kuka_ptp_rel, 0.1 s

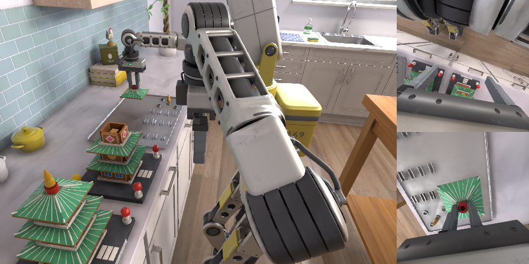R joints 105 58 -101 74 -84 94 -68, 501 -411 1046, 0 -1 -100, 99 -13 0, 23. L joints 156 69 -98 128 -35 115 -110, 200 259 1232, 0 0 -100, 0 100 0, 110. Torso joints 436. Base. Camera 206 669 1516, -1 -84 -55, -100 -2 4

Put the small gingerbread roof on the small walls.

R: PTP_REL {A1 0.85, A2 -1.47, A3 1.01, A4 2.95, A5 0.89, A6 1.20, A7 4.56}
R: GRIP(21.1)
